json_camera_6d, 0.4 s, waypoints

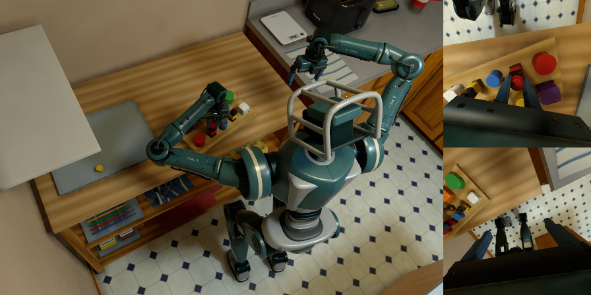R 325 -271 1386, -9 51 85, 95 -20 22, 110. L -38 -98 1459, -9 51 86, -98 9 -16, 25. Base. Camera 1299, 10 -52 -85
{"right": {"position": [0.325, -0.271, 1.386], "rotation": [-0.285, -0.836, 0.469, 0.954, -0.199, 0.225], "gripper": 0.110}, "left": {"position": [-0.038, -0.098, 1.459], "rotation": [0.160, 0.856, -0.492, -0.983, 0.092, -0.160], "gripper": 0.025}, "base": [0.000, 0.000, 0.000]}

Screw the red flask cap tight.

{"right": {"position": [0.325, -0.270, 1.386], "rotation": [-0.285, -0.836, 0.469, 0.954, -0.199, 0.225], "gripper": 0.110}, "left": {"position": [-0.038, -0.098, 1.459], "rotation": [0.164, 0.855, -0.491, -0.982, 0.095, -0.162], "gripper": 0.040}, "base": [0.000, 0.000, 0.000]}
